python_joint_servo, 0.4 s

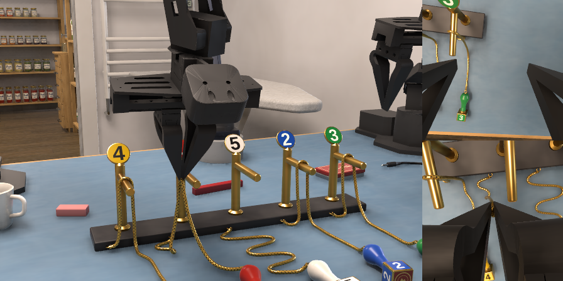R joints 36 25 79 7 86 37, 400 -194 101, -22 0 -98, 4 100 -1, 2. L joints 42 34 53 11 102 49, 391 117 163, -24 -2 -97, -8 100 0, 66. Camera 885 -333 249, -92 33 -22, 34 94 0
right.servo_j([0.624, 0.442, 1.376, 0.128, 1.504, 0.639])
right.gripper.move(0.002)
left.servo_j([0.741, 0.589, 0.929, 0.187, 1.788, 0.847])
left.gripper.move(0.066)

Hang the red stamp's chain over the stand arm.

right.servo_j([0.636, 0.424, 1.376, 0.120, 1.519, 0.622])
right.gripper.move(0.000)
